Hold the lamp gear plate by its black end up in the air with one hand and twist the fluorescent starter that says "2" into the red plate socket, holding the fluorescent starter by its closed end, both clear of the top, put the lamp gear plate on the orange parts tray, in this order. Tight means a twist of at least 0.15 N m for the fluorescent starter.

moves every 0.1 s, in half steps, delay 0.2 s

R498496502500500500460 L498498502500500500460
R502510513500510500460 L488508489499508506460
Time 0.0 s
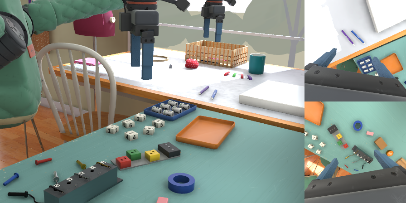C517 R495544450500600500522500402110e376475407 L561551624500600500522500402110e473512714

R511530529500526500460 L471524474497520514460
R519550545500542500460 L454544456498532522460
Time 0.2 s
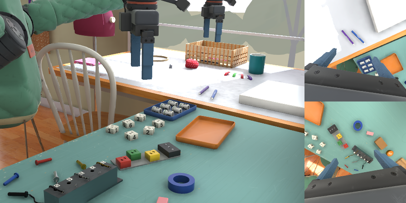C517 R495545450500600500521500402109e376475407 L561552624499600500521500402104e473512714

R526568560500556500474 L440558443498542532463
R530576565500564498500 L434564435501548537500e536516442
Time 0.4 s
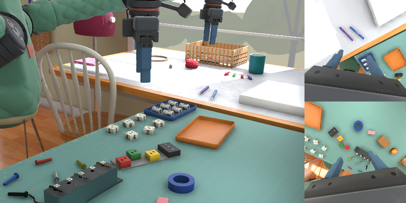C517 R497549454499600500509500400067e379474407 L557555620493600499512500401061e474514712

R531576568500564498500 L432564435503550535500e535480430
R528572565500562498500e603508505 L433558437505548534500e531456419
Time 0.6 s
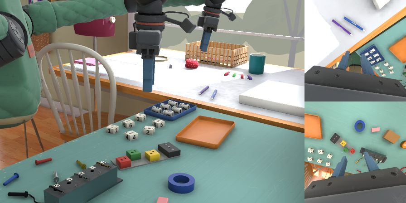C517 R500558461499600500485500401052e387472408 L550563613479598501494500400035e477519709

R525574566500562498500e605534495 L434558442510546533500e533458407
R526574562500560498500e604584472 L439556447512544529500e533460399
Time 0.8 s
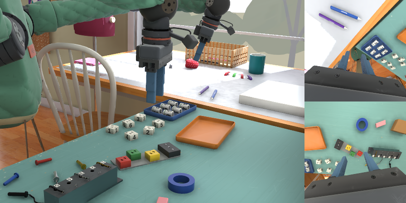C517 R504566468499600500462499407052e396470409 L543570606468594508475500403035e480516702

R526574560500558498500e601634453 L445558450513542527500e530464392
R525572556502552498500e595648456 L452558456514538523500e528474391
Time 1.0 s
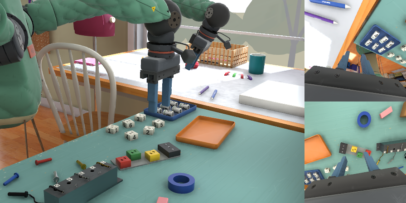C517 R507575475499600499442499419052e407472409 L536577600459589519459500409035e483511693

R521566547502542498500e580610477 L460554463511530518500e523490405
R513554537500530498500e563578492 L470546476508520512500e520512433
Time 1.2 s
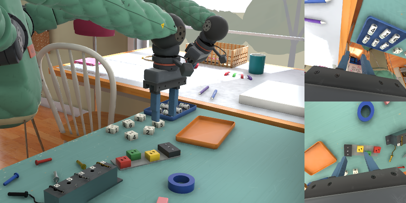C517 R510581480499600499429499429052e417485404 L532582596455585527448500414035e486506682

R507540528498520498500e547552497 L478536487505512507500e517526455
R505526517500512498500 L485524493504508503500
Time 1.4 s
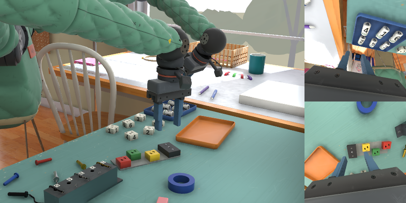C517 R513591485499600500417500444052e425497401 L527590590452579538437500423035e488503673

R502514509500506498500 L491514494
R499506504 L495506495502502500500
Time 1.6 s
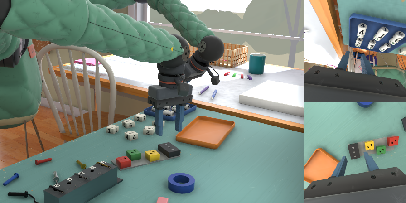C517 R514595488500600500413500450052e429502401 L525594589452577542434500425035e489505669

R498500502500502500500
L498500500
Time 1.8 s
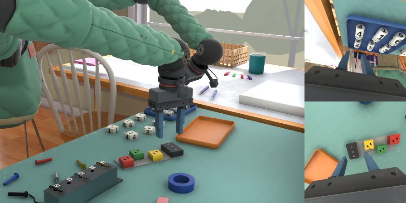C517 R514597489500600500413500451052e431503401 L524595589453577543433500426035e490506667

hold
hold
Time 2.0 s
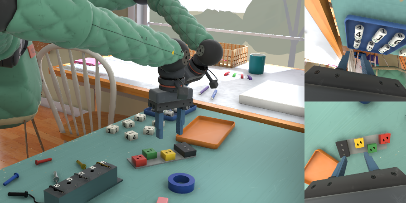C517 R514597489500600500412500452052e432503401 L524595588453577544432500426035e490506666

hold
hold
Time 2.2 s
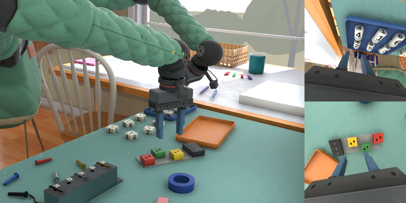C517 R514597489500600500412500452052e432503401 L524596588453577544432500426035e490506666

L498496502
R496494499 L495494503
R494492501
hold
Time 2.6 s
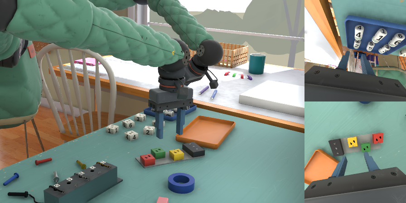C517 R514597489500600500412500452052e432503401 L524595588453577544433500426035e490506666

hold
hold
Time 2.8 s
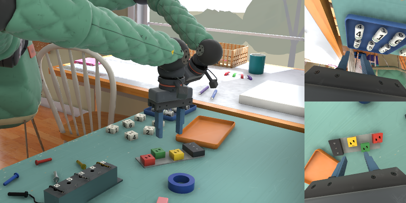C517 R514597489500600500412500452052e431503401 L524595588453577544433500426035e490506667

R512502500500502500500 L495506503500498500500
R530506502500504500500 L495516503
R546510503500506500500 L497524504498498500500
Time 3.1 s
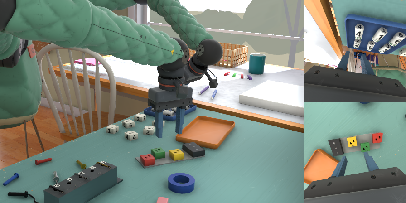C517 R514597489500600500412500452052e431503401 L524595588453577544433500426035e490506667

R552514504500508498500 L495526503498496500500
R552516504500508498500 L495526503
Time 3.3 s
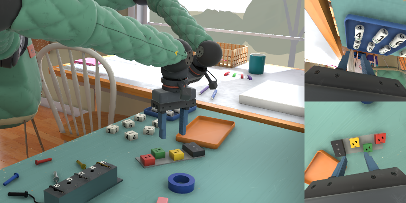C517 R517598489500600500412500453052e435502403 L523597589452577543433500426035e490507667

R544520505500506498500 L496524501
R526526501500504498500 L496520501e508518483
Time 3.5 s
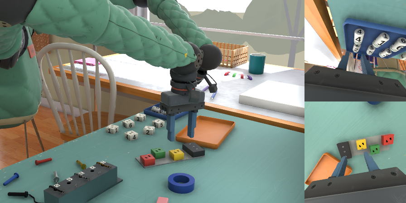C517 R523600489500600500410500456052e440499406 L523601589452577542434500425035e491510668

R508528500 L498516502e508516483
R502524500 L498510500
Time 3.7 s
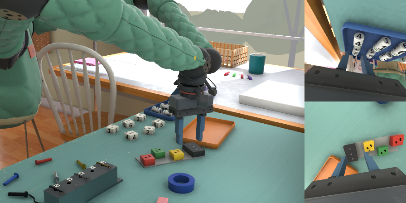C517 R529602490500600500409500458052e445497409 L523604589451577542435500424035e491512668

R500516502 L498508502
R498508502
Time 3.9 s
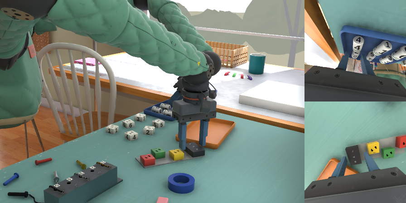C517 R530606490500600500409500459052e447497410 L523606589452577542435500424035e491512667

hold
hold
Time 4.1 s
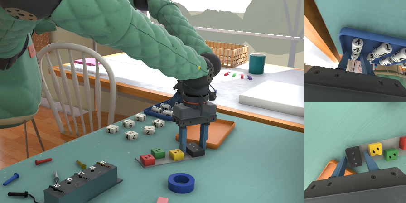C517 R531608490500600500409500459052e448497411 L523607589452577542435500424035e492513667

hold
R498496500500500500460 L498496502500500500465
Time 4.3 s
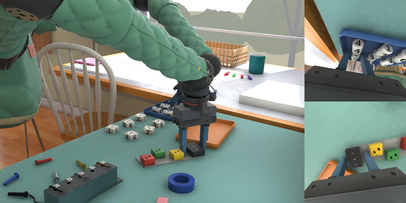C517 R531609490501600500409500459052e448498411 L523607589451577542435500424035e492513667

R498496500500500500460
R498496502500500500460
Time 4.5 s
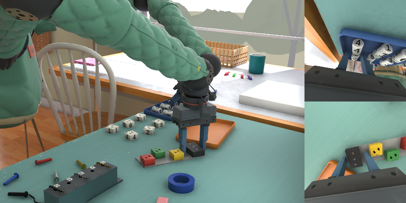C517 R531609490501600500409501459052e448498411 L523607589452577542435500424035e492513667

R498496502500500500463
hold
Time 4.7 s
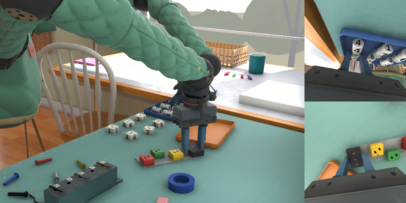C517 R531609490501600500409500459037e448498410 L523607589451577542435500424020e492513667

L498498500
R496494499 L498494500
R496484501 L498480502498500498500
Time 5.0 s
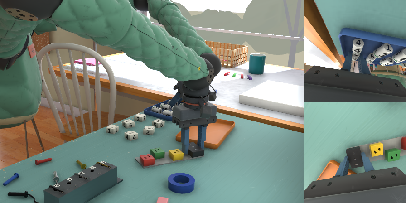C517 R531609490500600500409500459037e448498411 L523607589451577542435500424019e492513667

R498468502 L498458500495500493500
R498446502498502500500 L497430493489500485500e487462516
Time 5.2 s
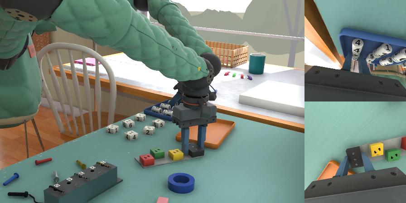C517 R531609490501600500409501459037e448498410 L523607589451577542435500424019e492513667

R497432504 L495410483482498480500e481450525
R502422519500502502500 L488410457472496468500e475446534
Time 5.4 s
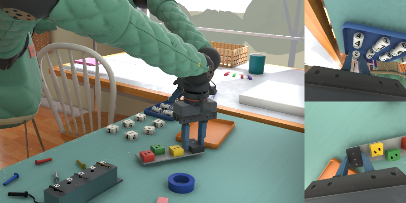C517 R531606490501600500409501459037e447497410 L523603589453579541435500424019e491510669

R510420539500504502500 L480420429462496456500e475450534
R518436563500508500500 L477432412457498448500e476456530
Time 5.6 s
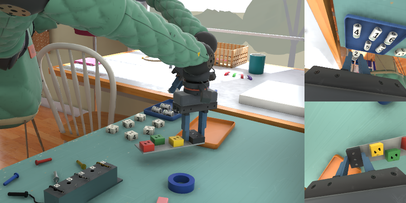C517 R531597491501600500408501460037e445496410 L523591586462586533435500424019e488503673

R523456580500510500500 L476440405456496446500e477460524
R527466589500510500500 L475444401456496446500
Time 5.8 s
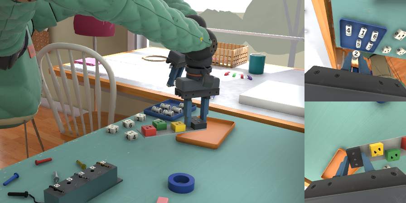C517 R532589496500600500408500462037e446490412 L520583577478596519436501423019e484496677

R527466589500510500500 L475440401456496446500
R525468587500508500500 L473438401458496447500
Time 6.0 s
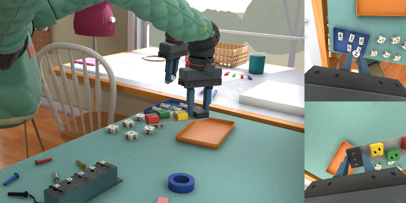C517 R535585505500600499406500466037e452483419 L518577566499600503437501422019e481490680

R523468586502508500500 L472434398456498444500
R521470576502508498500 L474438407460498447500e489462473
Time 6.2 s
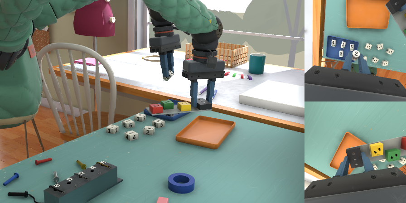C517 R539582515500600499405500469037e458477428 L515571555519597487439501421019e478486682

R519474569500508498500 L475444411461498451500
R516476560500508500500 L485464423468498457500
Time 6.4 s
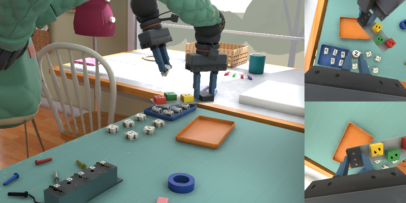C517 R542579524500600500404500472037e464472436 L512564545537589473440501420019e476480680

R514480552 L500488441474500466500
R512484541500504500500e530502533 L510508459484500478500e531542476
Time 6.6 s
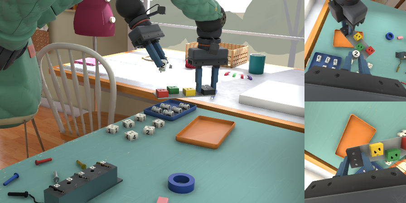C517 R544577531500600499403500475037e468468442 L510558535552576462441501420019e475476677

R509488528e528518514 L514520480492500490500e524538482
R501490515e520520504 L506518491e518530489
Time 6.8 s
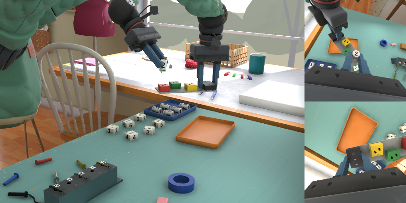C517 R546575536500600499403500477037e471466448 L511558530560567456441500419019e477479673

L500512498e511520496
R496494501 L498506502
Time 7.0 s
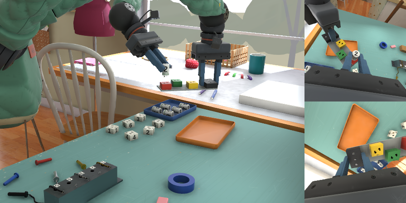C517 R547574539500600499403500478037e473467449 L513561528562565455441500419019e479482671

hold
L497500504
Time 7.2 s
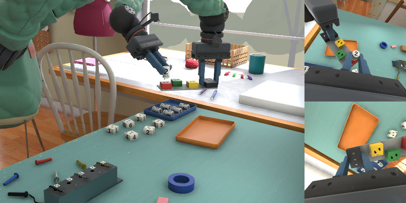C517 R547574539500600500403500478037e473468449 L513562528562564455441500419019e480483671

hold
hold
